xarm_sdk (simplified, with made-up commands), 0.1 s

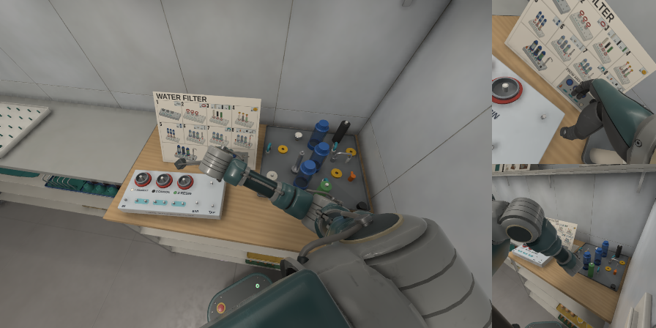R 510 -123 119, 1 -1 -100, 92 -39 1, 72, tips 15 3 124, 24 90 126, 7 90 125, -10 40 65, -21 39 59. Base. Head -27 56. Camera 117 -36 726, 50 -25 -83, -45 -89 0
arm.set_servo_cartesian([509.7, -123.1, 119.2, 179.4, 0.1, 66.8])
arm.set_gripper_position(641)
arm.move_thumb(14.9, 2.6, 124.3)
arm.move_index(24.1, 89.8, 125.5)
arm.move_middle(6.7, 90.3, 125.0)
arm.move_ring(-10.3, 39.9, 65.2)
arm.move_little(-21.5, 39.1, 58.9)
base.move(0.0, 0.0, 0.0)
head.move(-26.9, 55.7)

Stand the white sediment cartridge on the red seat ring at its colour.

arm.set_servo_cartesian([483.9, -170.3, 130.7, 179.5, 0.6, 56.8])
arm.set_gripper_position(643)
arm.move_thumb(15.0, 2.5, 124.3)
arm.move_index(24.1, 90.0, 125.5)
arm.move_middle(6.6, 90.4, 125.0)
arm.move_ring(-10.4, 39.9, 65.4)
arm.move_little(-21.5, 39.2, 59.9)
base.move(0.1, 0.0, 0.0)
head.move(-26.8, 55.7)
